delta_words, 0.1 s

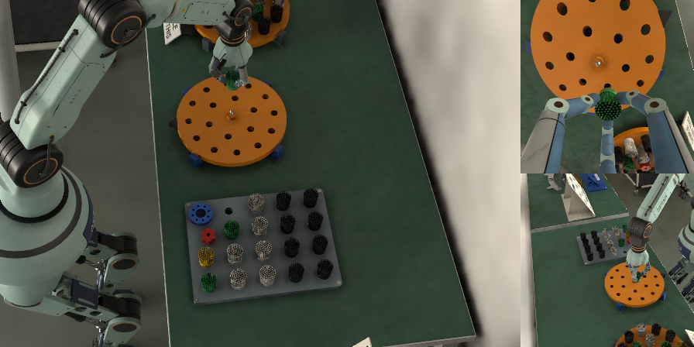R -31 1505 1232, 0 100 0, -56 0 83, 28, tips 0 -20 145, 20 11 146, -19 12 145. Base. Camera 1649, 2 85 53, 100 -3 0

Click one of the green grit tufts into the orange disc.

R down 3 away 7 tipaway 0 close 15t500527484i464482474m534480474
